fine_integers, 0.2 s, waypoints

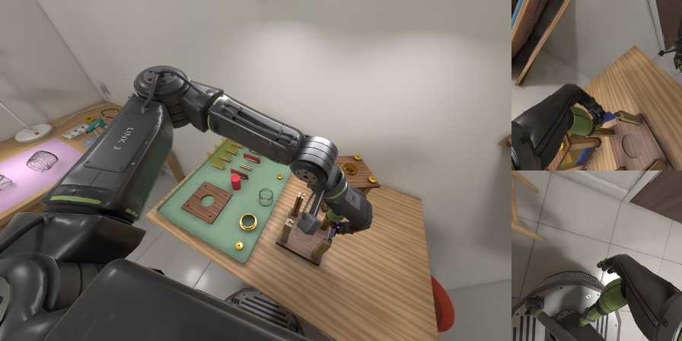R -63 -312 445, 37 52 -77, -37 -67 -64, 96, tips 15 -12 123, 21 106 124, 4 106 125, -13 107 122, -28 104 102. L 327 -108 1024, 13 -2 -99, 6 100 -1, 0, tips 15 -38 124, 24 -50 125, 6 -53 125, -10 -43 56, -22 -42 51. Base. Head 19 48. Camera 95 24 1424, 63 22 -74, 32 -95 0
-6338,-31189,44472,-23829,6522,-3093,9600,1496,-1204,12306,2110,10569,12423,396,10636,12531,-1253,10672,12161,-2814,10438,10221,32711,-10834,102441,924,30093,-172,0,1451,-3822,12398,2383,-4994,12538,597,-5253,12478,-1016,-4263,5594,-2185,-4181,5068,0,0,0,3287,8371

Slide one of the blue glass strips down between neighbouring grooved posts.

-6334,-31196,44468,-23839,6522,-3103,9600,1492,-1200,12307,2112,10562,12425,393,10631,12533,-1256,10666,12164,-2816,10434,10224,32753,-10683,102376,921,30082,-183,0,1862,-5290,11877,2133,-4104,12150,520,-4619,12208,-1054,-4214,5575,-2144,-4181,5056,6,-6,1,3281,8370
